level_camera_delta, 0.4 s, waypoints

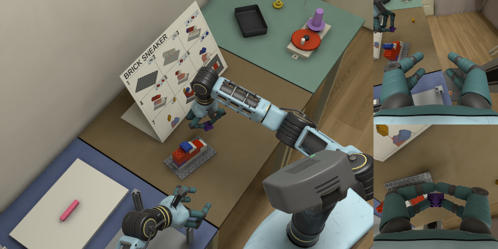R 35 1358 921, 1 100 0, 89 -1 45, 0, tips 19 -7 108, 19 7 108, -19 18 109, -19 -18 109. L 5 1237 570, 63 57 53, 65 -1 -76, 44, tips 19 30 131, 19 -30 131, -19 -31 131, -19 30 131. Base. Camera 1446, -2 83 56, 100 2 0

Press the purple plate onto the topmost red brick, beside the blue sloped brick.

R453476480499443500500t500501500i500499499m500497498r500503498 L500500500500500500501t500500500i500500500m500499500r500500500 B500500500
